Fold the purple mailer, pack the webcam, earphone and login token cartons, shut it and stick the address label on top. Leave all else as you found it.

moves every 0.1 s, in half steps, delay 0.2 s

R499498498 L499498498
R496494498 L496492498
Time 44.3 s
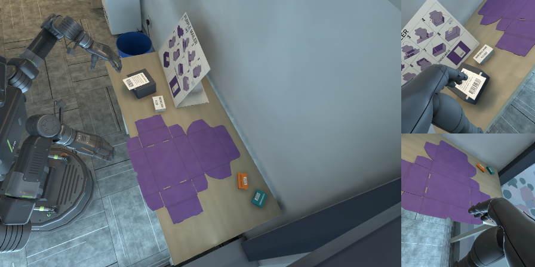C559 R432717347500600500600500504096t515488623i521606624m504606625r487607622l472604602e394692271 L420724455500600500400500496096t515512623i521394624m504394625r487393622l472396602e352716507

R494484499e501496502 L496482498e503494498
R494470499501500497500e499488503 L494470499501500497500e502484496
R494460499e496476505 L494460499e500474496
R493454497e491468505 L494454499e499464494
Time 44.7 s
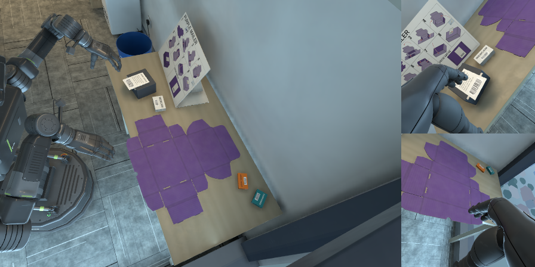C559 R432715347500600500600500504096t515488623i521606624m504606625r487607622l472604602e394692271 L420721455500600500400500496096t515512623i521394624m504394625r487393622l472396602e353715506

R496446498e491464508 L496446498e504462491
R499450498500500500500e490460506 L498448497e502460492
R499450498e486456504 L499450498e498456492
R498452497e486456504 L499452498e494454494
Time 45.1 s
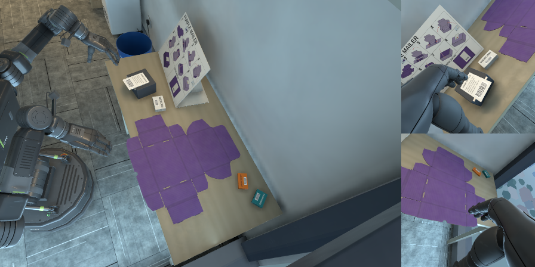C559 R431704347501600500600499504096t515488623i521606624m504606625r487607622l472604602e393685272 L419711455501600500400501496096t515512623i521394624m504394625r487393622l472396602e352708505

R499456498e488460503 L499456498e494458494
R499460498e488460503 L498458497e494460494
R499454498e488456503 L499452498e496456493
R499450498e486452504 L499450498e496454493
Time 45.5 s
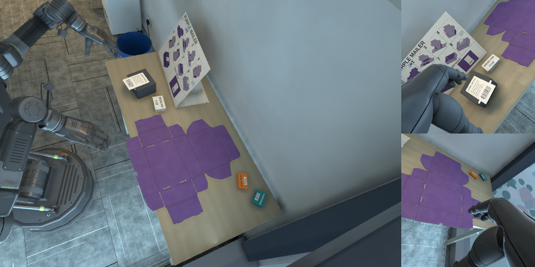C559 R431696347501600500600499504096t515488623i521606624m504606625r487607622l472604602e390676273 L419703455501600500400501496096t515512623i521394624m504394625r487393622l472396602e352699504

R499454498e488456503 L499456498e494458494
R499456498e489458502 L499454498e497458495
R499456498e490458504 L501454497e499460494
R501458497e489458502 L499456498e497460495
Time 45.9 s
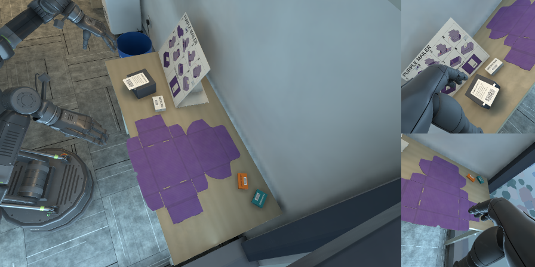C559 R431685347501600500600499504096t515488623i521606624m504606625r487607622l472604602e387666274 L419692455501600500400501496096t515512623i521394624m504394625r487393622l472396602e351690503

R499458498e490460504 L499458498e497462495
R499462498e493466504 L498462497e500466493
R499462498500500500500e495464503 L499460498e501466494
R499460498e492460502 L499458498e499464494
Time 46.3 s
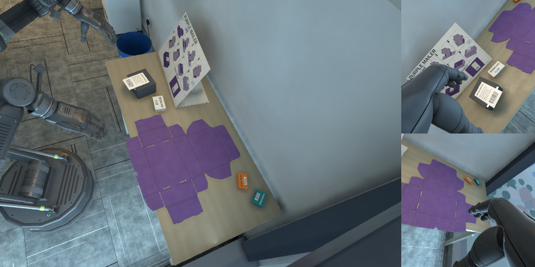C559 R432677347501600500600499504096t515488623i521606624m504606625r487607622l472604602e385658275 L419684455501600500400501496096t515512623i521394624m504394625r487393622l472396602e350681502

R498460497e494460501 L499458498500500500500e500464496
R498456497e494458501 L498456497e503462493
R499458498501500502500e495458503 L501456497e503462493
R499464498e497464502 L499464498e500468496
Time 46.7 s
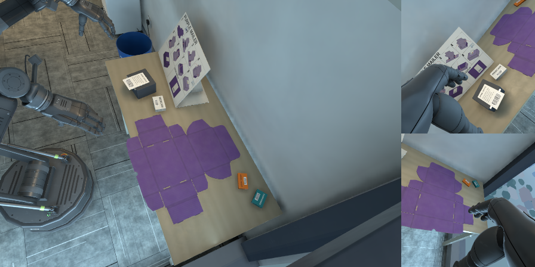C559 R432669347501600500600499504096t515488623i521606624m504606625r487607622l472604602e384650275 L419676455500600500400500496096t515512623i521394624m504394625r487393622l472396602e350674500

R501474497e498472501 L499474498e500476496
R501484497 L499484498e501492497
L499494498501500502500
L498498497
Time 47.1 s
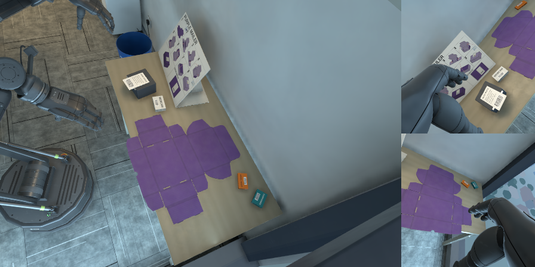C559 R433662347500600500600500504096t515488623i521606624m504606625r487607622l472604602e383642276 L420669455500600500400500496096t515512623i521394624m504394625r487393622l472396602e350667499

L498494497500500500500
hold
hold
hold
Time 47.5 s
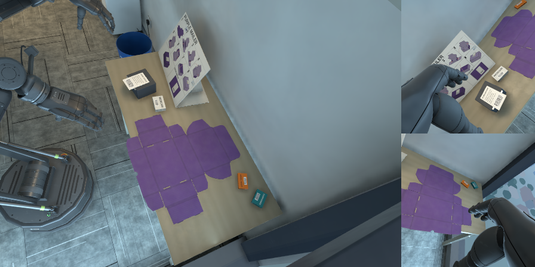C559 R433663347500600500600500504096t515488623i521606624m504606625r487607622l472604602e383642275 L420669455500600500400500496096t515512623i521394624m504394625r487393622l472396602e351667499

R498498501
R498500508506502501500
R497504518514502503500
R497508530523504507500
R497510542531506509500
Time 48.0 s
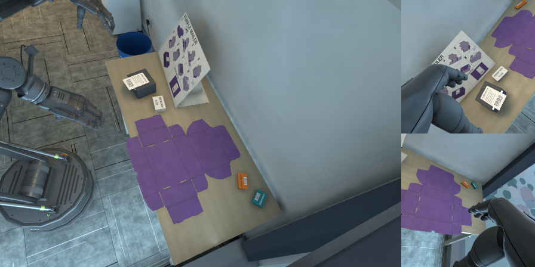C559 R433662347500600501600500504096t515488623i521606624m504606625r487607622l472604602e383642276 L420669455500600500400500496096t515512623i521394624m504394625r487393622l472396602e351667499

R498510553541508513500
R497510563548512517500
R495508571556514522500
R493504577562518528500
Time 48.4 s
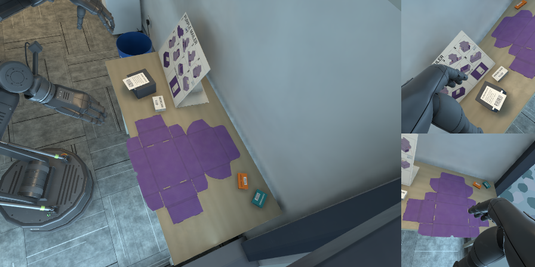C559 R432665358494597523600506501096t515488623i521606624m504606625r487607622l472604602e385646277 L420669455500600500400500496096t515512623i521394624m504394625r487393622l472396602e351667499

R493496577569522535500
R493488577575524545500
R498480574580526554500
R505470565584530564500
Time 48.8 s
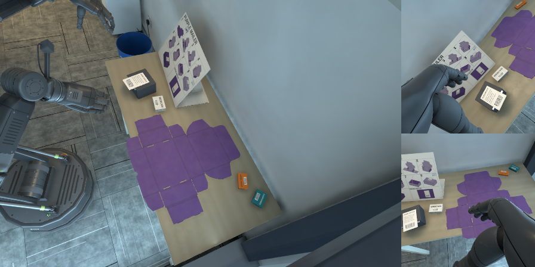C559 R431665375482576563596527495096t515488623i521606624m504606625r487607622l472604602e388656279 L420669455500600500400500496096t515512623i521394624m504394625r487393622l472396602e351667499

R514464550586532571500e503584517
R523460533587532580500e498592520
R536462513589530588500
R550464493592528596500
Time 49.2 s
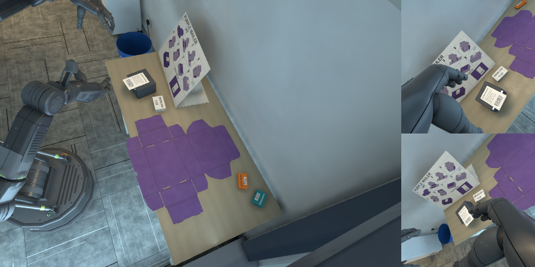C559 R432659390477525594579562503096t515488623i521606624m504606625r487607622l472604602e390672283 L420669455500600500400500496096t515512623i521394624m504394625r487393622l472396602e351667499

R564476470592526600500
R576490448594524607500e472594520
R584512430594522607500e466596521
R589534412598518606500
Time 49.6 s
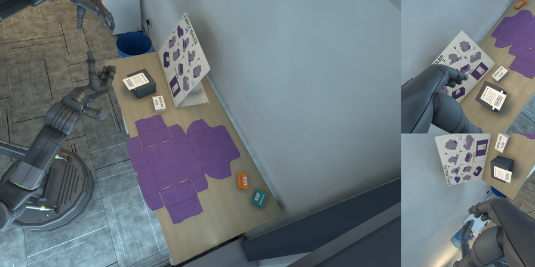C559 R444648390512448585525584548096t515488623i521606624m504606625r487607622l472604602e387691286 L420669455500600500400500496096t515512623i521394624m504394625r487393622l472396602e351667499

R590558398601516602500
R584582385600516598500e447582516
R574602379600516591500e443578518
R562622375603518587500e439574519
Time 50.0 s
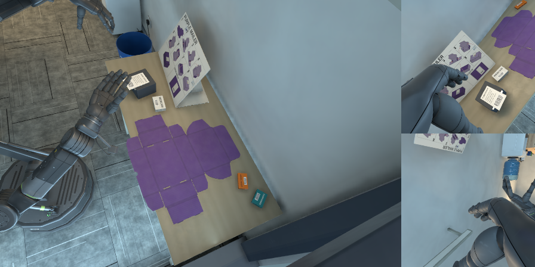C559 R463652374563434541487543589096t515488623i521606624m504606625r487607622l472604602e379709290 L420669455500600500400500496096t515512623i521394624m504394625r487393622l472396602e351667499

R547636375599520577500
R531644375597522570500
R515646383591524559500e438552514
R500646390585526551500e439548516
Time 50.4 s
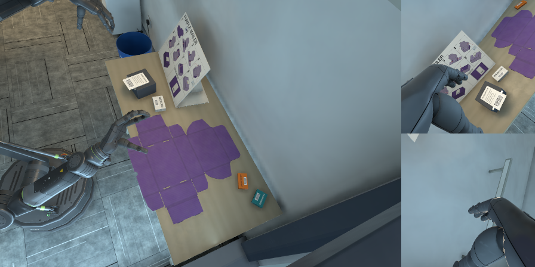C559 R480681344598483492500456590096t515488623i521606624m504606625r487607622l472604602e367724293 L420669455500600500400500496096t515512623i521394624m504394625r487393622l472396602e351667499

R488640400580528542500e444540516
R478632408571528536500e448532511
R471620419563528529500e452526510
R469606430553526526500e458522507
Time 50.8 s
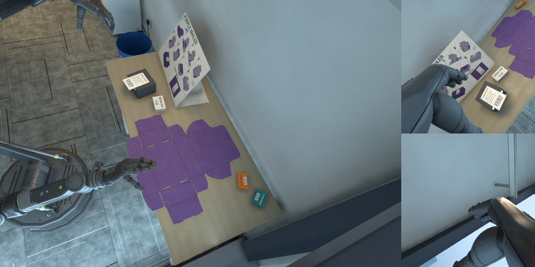C559 R482710322594527480533420551096t515488623i521606624m504606625r487607622l472604602e354734296 L420669455500600500400500496096t515512623i521394624m504394625r487393622l472396602e351667499

R468588440543524520500e464518506
R471570452533520515500e472514503
R476552465525516510500e479508504
R485534479516510507500e488504503
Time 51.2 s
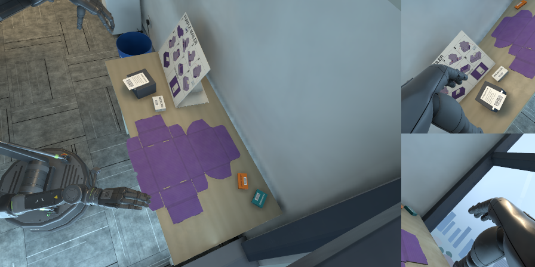C559 R475736306582554481556417505096t515488623i521606624m504606625r487607622l472604602e345739297 L420669455500600500400500496096t515512623i521394624m504394625r487393622l472396602e351667499

R491514489507506503500
hold
R499496498500500500500
R500496500
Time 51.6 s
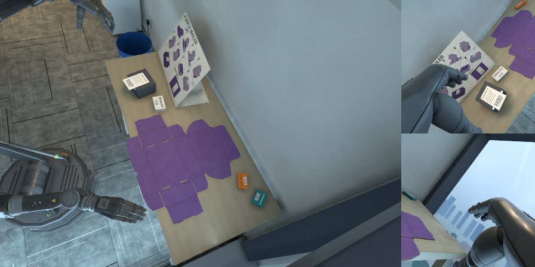C559 R471747300576563482561422486096t515488623i521606624m504606625r487607622l472604602e342740298 L420669455500600500400500496096t515512623i521394624m504394625r487393622l472396602e351667499

hold
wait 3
R498496497
hold
hold
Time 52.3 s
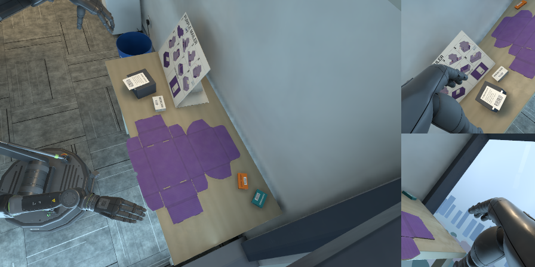C559 R471746300576563482561422486096t515488623i521606624m504606625r487607622l472604602e342740298 L420669455500600500400500496096t515512623i521394624m504394625r487393622l472396602e351667499

hold
B501498501
B505491506
B512480512
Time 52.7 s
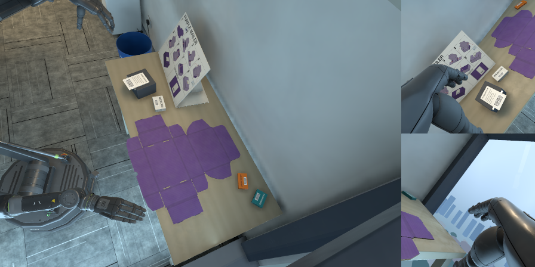C559 R471746300576563482561422486096t515488623i521606624m504606625r487607622l472604602e342740298 L420669455500600500400500496096t515512623i521394624m504394625r487393622l472396602e351667499

B518470518
B523461523
B527454528
B531449531
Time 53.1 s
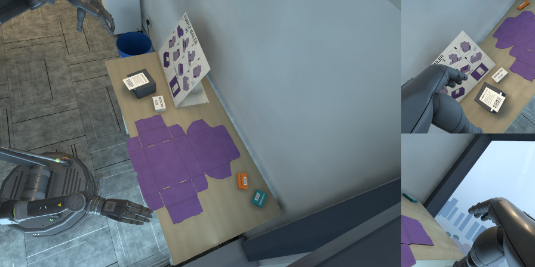C559 R479746297577563485561422488096t515488623i521606624m504606625r487607622l472604602e349740291 L421669451500600500400500492096t515512623i521394624m504394625r487393622l472396602e352667492

B533447532
B534445533
B533446533
B532448533
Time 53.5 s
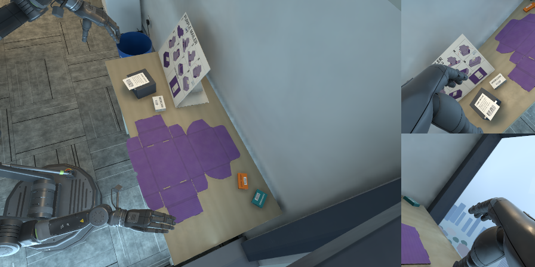C559 R501746291578563493562422494096t515488623i521606624m504606625r487607622l472604602e371740275 L429669439500600500402500482096t515512623i521394624m504394625r487393622l472396602e355667475

B528453529
B524458525
B520466520
B514476515
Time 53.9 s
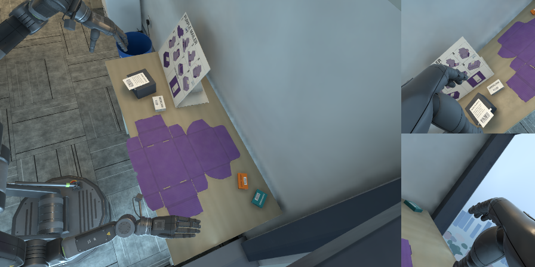C559 R523747289578563500563422500096t515488623i521606624m504606625r487607622l472604602e395740259 L438669428500600500404500473096t515512623i521394624m504394625r487393622l472396602e360667457

B509486509
hold
hold
hold
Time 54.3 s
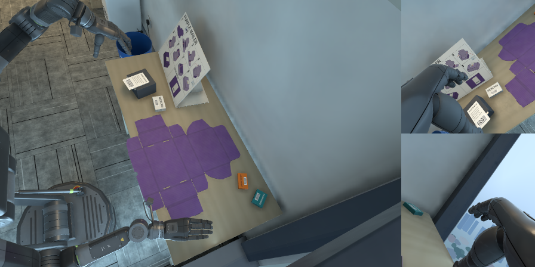C559 R532747288578563503563422502096t515488623i521606624m504606625r487607622l472604602e407740252 L441669424500600500405500469096t515512623i521394624m504394625r487393622l472396602e362667449

R499498498
hold
hold
hold
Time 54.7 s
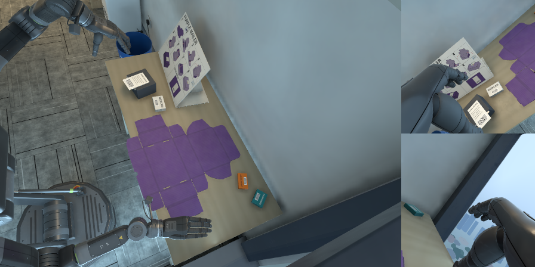C559 R531746289578563503563422503096t515488623i521606624m504606625r487607622l472604602e407740253 L440669425500600500405500469096t515512623i521394624m504394625r487393622l472396602e363667449

hold
hold
R499498517496494517500t500504501i500497501m500496500r500496500l500497502e533478458 L518536491500498500500t500497501i500503501m500504500r500504500l500503502
R498502534492488533500i500495501m500495500r500495500e561458434 L540576485499496503500t500496501i500505501m500505500r500505500
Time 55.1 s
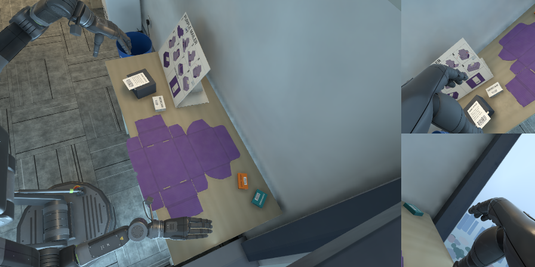C559 R531746289578563503563422503096t515488623i521606624m504606625r487607622l472604602e408740253 L441669425500600500405500469096t515512623i521394624m504394625r487393622l472396602e363667449

R497506542490484544500m500495500r500495500l500497502 L554596481t500495501m500505500r500505500l500503502
R496510547489482547500t500505500i500495500m500495500r500495500l500496502 L554600481499496503500t500495501i500505500m500505500r500505500l500504502
R494508548489482547500t500505501i500498500m500499500 L552600482499496503500t500495501i500502500m500501500r500504500
R494506548489484547500t500514502i500494501m500497500 L551600483499496503500t500487502i500507501m500503500
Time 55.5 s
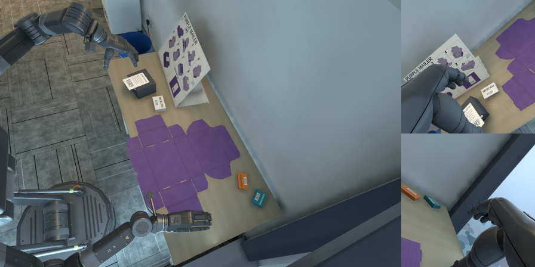C559 R530748296561579505578439512094t515492624i521600625m504601625r488601622l472601604e417734243 L449684422498600499405498467093t515507624i521400625m504399625r488399622l472399604e365672448

R496506547491484546500t500502500i500499500m500499500 L551600483499496503500t500499500i500501500m500501500
R494506548491482546500t500507501i500495501m500497500 L550600481499496503500t500494501i500505501m500503500
R494506548491482546500t500494499i500502500m500499500 L550598481498496501500t500505498i500498499m500501500l500498499
R496506547491484546500 L551596483498496501500t500499500i500501500m500501500l501500500
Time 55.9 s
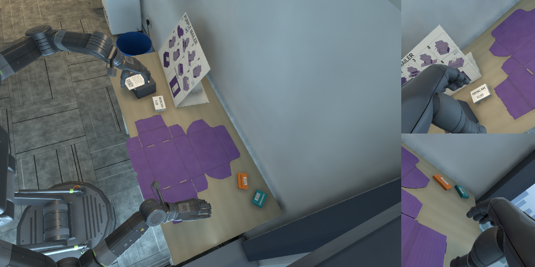C559 R529750304536593503590465524080t515502626i521596626m504598625r488598622l472598606e432723244 L458703419495600499406495465080t515499626i521405626m504402625r488402622l472402606e371681444

R497506549490484544500 L551598483499496503500t500505499i500497499e534536472
R496506547490484541500 L550598481499496503500i500498500l500501501e537534468
R496502531493490528500 L551596483498496501500e539536464
R496500512 L550596481498496501500
